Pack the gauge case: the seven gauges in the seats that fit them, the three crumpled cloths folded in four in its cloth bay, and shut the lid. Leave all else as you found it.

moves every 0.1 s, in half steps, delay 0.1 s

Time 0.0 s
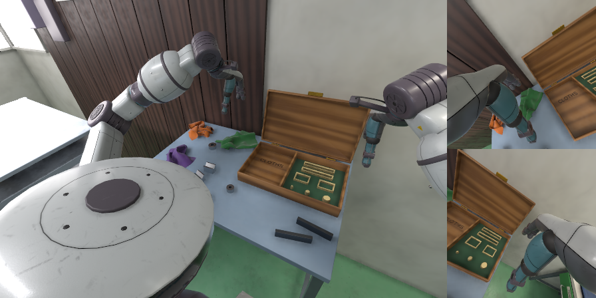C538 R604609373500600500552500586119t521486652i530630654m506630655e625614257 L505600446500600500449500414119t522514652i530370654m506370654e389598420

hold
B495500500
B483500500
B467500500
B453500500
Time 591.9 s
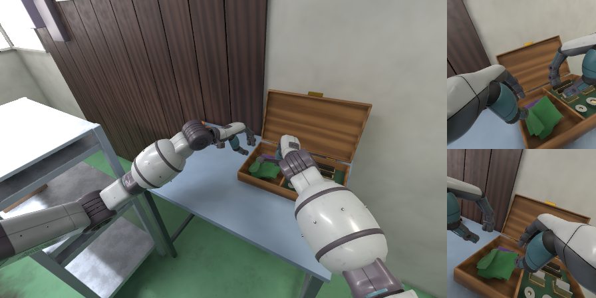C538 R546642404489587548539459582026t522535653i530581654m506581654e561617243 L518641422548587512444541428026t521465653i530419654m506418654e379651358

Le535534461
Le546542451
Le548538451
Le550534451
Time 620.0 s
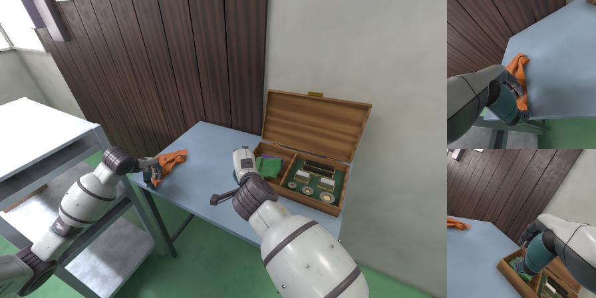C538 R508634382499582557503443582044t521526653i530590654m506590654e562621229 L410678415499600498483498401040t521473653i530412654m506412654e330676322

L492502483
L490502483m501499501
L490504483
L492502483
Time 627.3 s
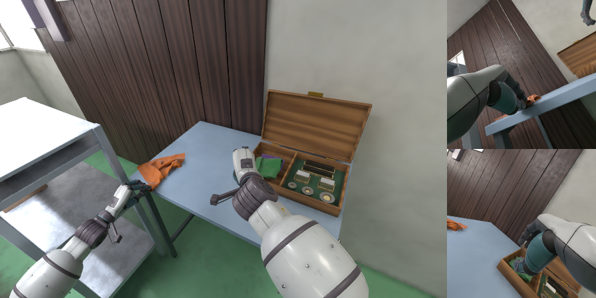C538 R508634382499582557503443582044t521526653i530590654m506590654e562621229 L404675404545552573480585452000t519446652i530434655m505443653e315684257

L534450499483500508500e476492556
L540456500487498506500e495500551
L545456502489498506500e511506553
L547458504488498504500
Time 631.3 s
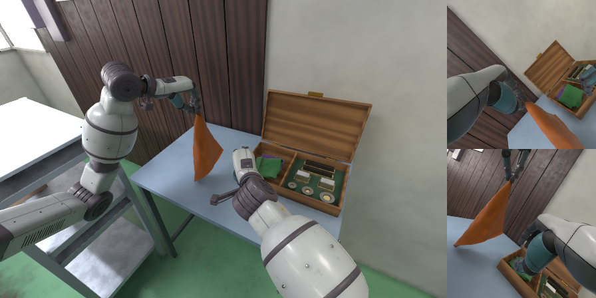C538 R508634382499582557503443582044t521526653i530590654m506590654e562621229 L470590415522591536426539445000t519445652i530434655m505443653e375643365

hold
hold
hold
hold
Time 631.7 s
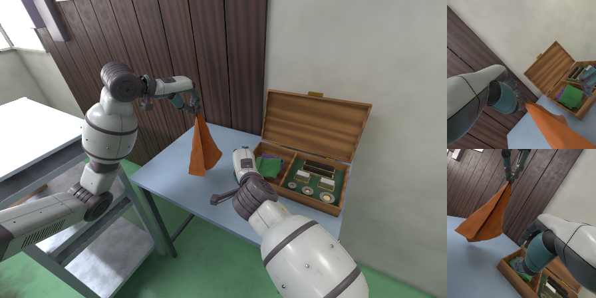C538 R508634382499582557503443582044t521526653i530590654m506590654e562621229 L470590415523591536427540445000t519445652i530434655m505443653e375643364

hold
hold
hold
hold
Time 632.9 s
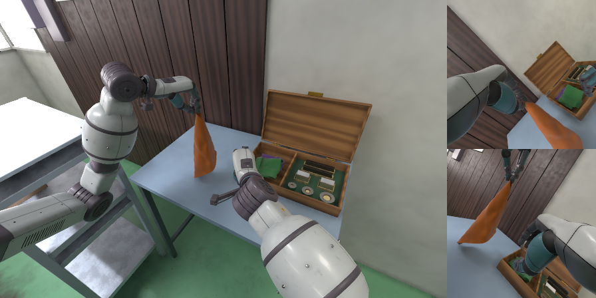C538 R508634382499582557503443582044t521526653i530590654m506590654e562621229 L470590415523591536427540445000t519445652i530434655m505443653e375643364

hold
hold
hold
hold
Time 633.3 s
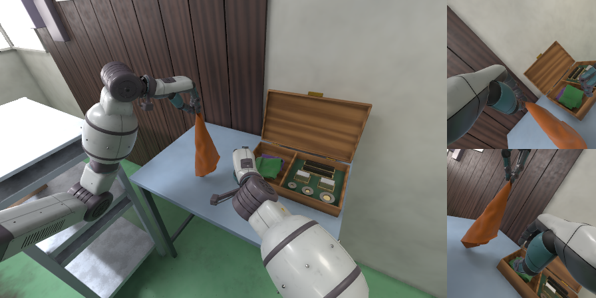C538 R508634382499582557503443582044t521526653i530590654m506590654e562621229 L470590415523591536427540445000t519445652i530434655m505443653e375643364

hold
hold
hold
hold
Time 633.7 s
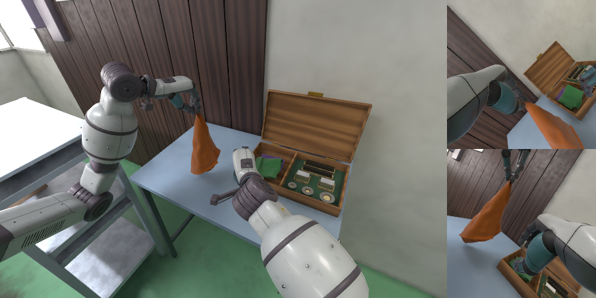C538 R508634382499582557503443582044t521526653i530590654m506590654e562621229 L470590415523591536427540445000t519445652i530434655m505443653e375643364

hold
hold
hold
hold
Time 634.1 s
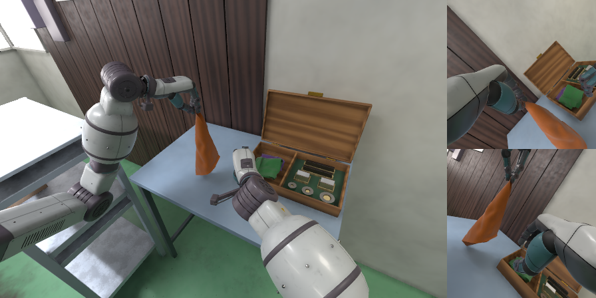C538 R508634382499582557503443582044t521526653i530590654m506590654e562621229 L470590415523591536427540445000t519445652i530434655m505443653e375643364

hold
hold
hold
hold
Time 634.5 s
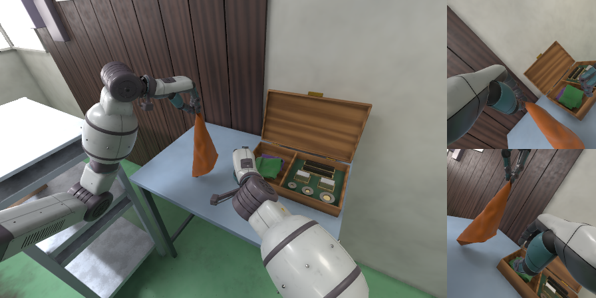C538 R508634382499582557503443582044t521526653i530590654m506590654e562621229 L470590415523591536427540445000t519445652i530434655m505443653e375643364

hold
hold
hold
hold
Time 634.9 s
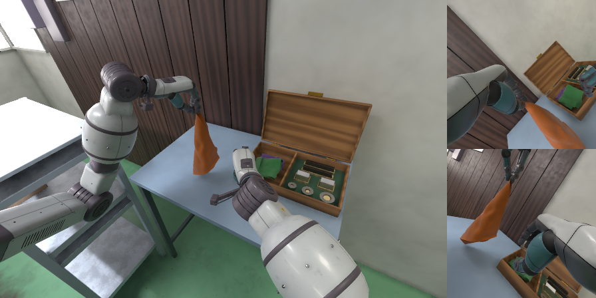C538 R508634382499582557503443582044t521526653i530590654m506590654e562621229 L470590415523591536427540445000t519445652i530434655m505443653e375643364

hold
hold
hold
hold
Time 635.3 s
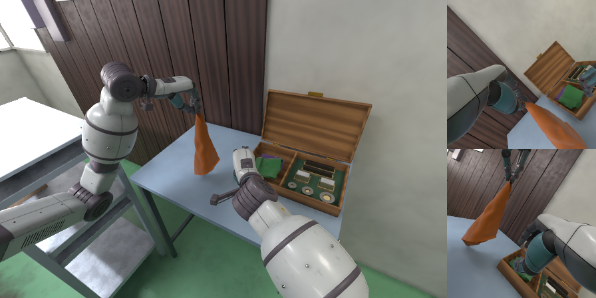C538 R508634382499582557503443582044t521526653i530590654m506590654e562621229 L470590415523591536427540445000t519445652i530434655m505443653e375643364

hold
hold
hold
hold
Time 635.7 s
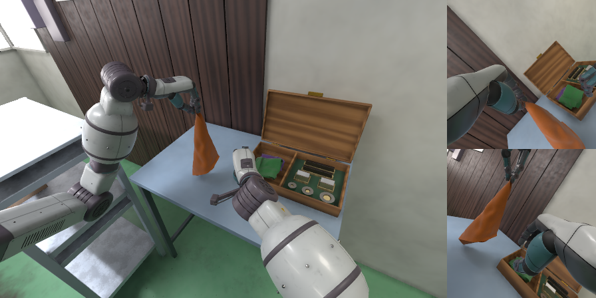C538 R508634382499582557503443582044t521526653i530590654m506590654e562621229 L470590415523591536427540445000t519445652i530434655m505443653e375643364

hold
hold
hold
hold
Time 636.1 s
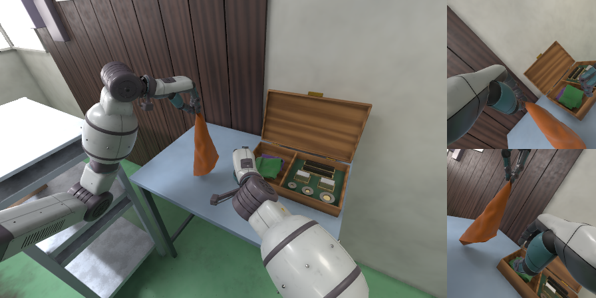C538 R508634382499582557503443582044t521526653i530590654m506590654e562621229 L470590415523591536427540445000t519445652i530434655m505443653e375643364

hold
hold
hold
hold
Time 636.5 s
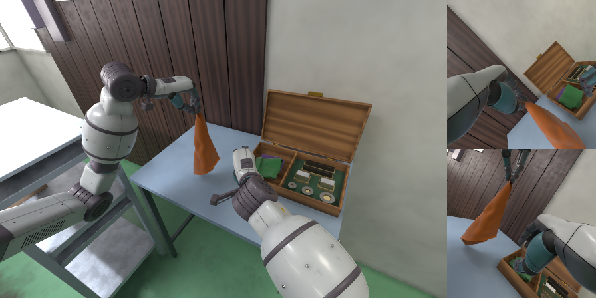C538 R508634382499582557503443582044t521526653i530590654m506590654e562621229 L470590415523591536427540445000t519445652i530434655m505443653e375643364

hold
hold
hold
hold
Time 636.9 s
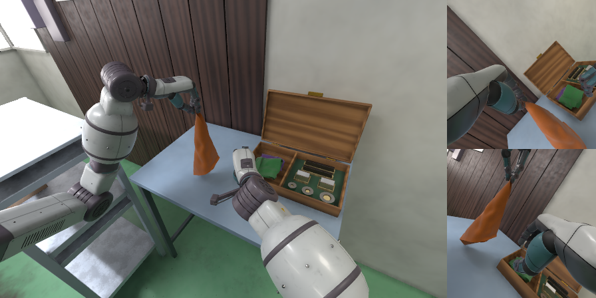C538 R508634382499582557503443582044t521526653i530590654m506590654e562621229 L470590415523591536427540445000t519445652i530434655m505443653e375643364

R500502498502496500500 L500500500500502502500
R497506496504490499500 L502500500500504502500
R495510493508486497500 L502498500503508504500
R495512491509482495500 L502498500505512503500
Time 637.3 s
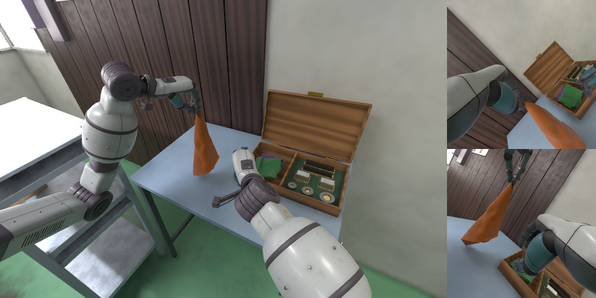C538 R507635382497581559499441581044t521526653i530590654m506590654e563621227 L470590415522591536425539447000t519445652i530434655m505443653e375643365

R495512491511480494500 L500500500505512505500
R493510493512478496500 L500500500503512506500
R493512491512478496500 L502500502503512504500
R495512491512480496500 L502500502503512504500
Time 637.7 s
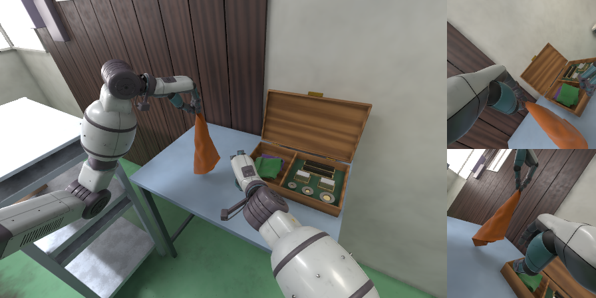C538 R505637380491576564485436575044t521526653i530590654m506590654e564620223 L470590415522590536419538455000t519445652i530434655m505443653e373642366

R495514491510480497500 L502502500503512504500
R495512493510478497500 L502498500505514503500
R495512493511478494500 L500498502505514505500
R493512493512480496500 L500500502503512506500
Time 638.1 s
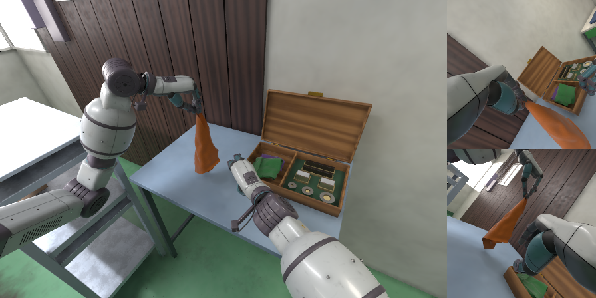C538 R504639379484572568473431567044t521526653i530590654m506590654e565616220 L470590416523590537415537463000t519445652i530434655m505443653e372641367

R493512493510480497500 L500500500503512504500
R495510495510480497500 L502498500505512503500
R497508496505490505500 L502498500505512503500
R495508497500500514500 L502500500503512506500
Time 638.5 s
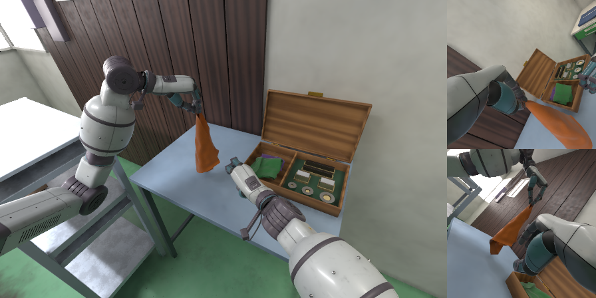C538 R502642377477567571462427557044t521526653i530590654m506590654e567610220 L471590416523590538411535472000t519445652i530434655m505443653e370639368

R495506497497506519500 L502500500503512506500
R496504499497510521500 L500498500503512504500
R496504499497510521500 L500500502503512504500
R496506499497510521500 L500500502505512503500
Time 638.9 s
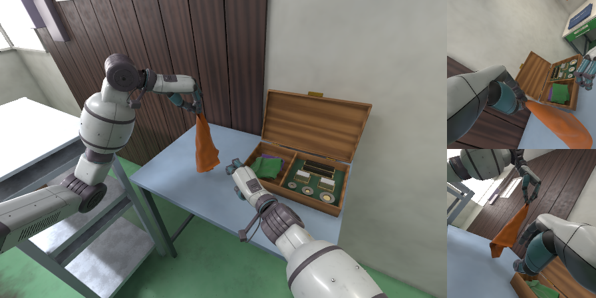C538 R501643377470565570477424561044t521526653i530590654m506590654e564620217 L471590416523590537407532481000t519445652i530434655m505443653e369637369

R498502500497510521500 L502498502505512505500
R498508498497512521500 L502500500503512506500
R498504498497512523500 L502498500503512504500
R496506499497510523500 L502500500505514503500
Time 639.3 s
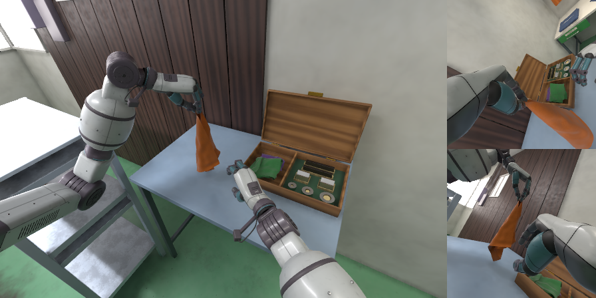C538 R501643377466562571494423564044t521526653i530590654m506590654e558632214 L471590416523590538405529490000t519445652i530434655m505443653e369635370

R496502499497510521500 L500498500505514505500
R496504499497510521500 L500498500503512506500
R496506499497512521500 L502500500503512504500
R496506501497512521500 L502502500505512503500
